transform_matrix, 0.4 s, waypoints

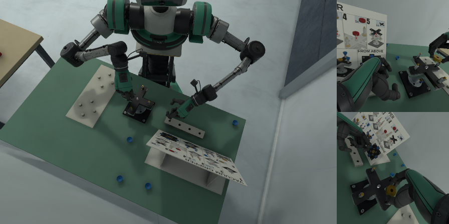R 423 -113 185, 0 -1 -100, 97 26 0, 29, tips 15 24 124, 24 67 125, 6 68 125, -10 42 56, -22 42 51. L 459 81 125, -25 -73 -64, -95 32 0, 24, tips 16 -20 107, 17 -74 107, 7 -44 74, -9 -40 66, -21 -39 59. Base. Camera 839 39 1004, -38 5 -92, -6 100 8
right matrix: -0.259 0.966 -0.002 0.423 0.966 0.259 -0.005 -0.113 -0.005 -0.003 -1.000 0.185; gripper: 0.029; thumb: 0.015 0.024 0.124; index: 0.024 0.067 0.125; middle: 0.006 0.068 0.125; ring: -0.010 0.042 0.056; little: -0.022 0.042 0.051
left matrix: -0.205 -0.947 -0.245 0.459 -0.608 0.320 -0.726 0.081 0.767 0.000 -0.642 0.125; gripper: 0.024; thumb: 0.016 -0.020 0.107; index: 0.017 -0.074 0.107; middle: 0.007 -0.044 0.074; ring: -0.009 -0.040 0.066; little: -0.021 -0.039 0.059
base: 0.000 0.000 0.000

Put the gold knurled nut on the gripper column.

right matrix: -0.272 0.962 -0.006 0.428 0.962 0.272 0.002 -0.100 0.003 -0.005 -1.000 0.174; gripper: 0.014; thumb: 0.016 0.035 0.122; index: 0.023 0.060 0.123; middle: 0.006 0.062 0.123; little: -0.021 0.042 0.051
left matrix: -0.205 -0.948 -0.245 0.459 -0.608 0.320 -0.726 0.081 0.767 0.000 -0.642 0.125; thumb: 0.017 -0.019 0.106; ring: -0.010 -0.040 0.065; little: -0.021 -0.039 0.060
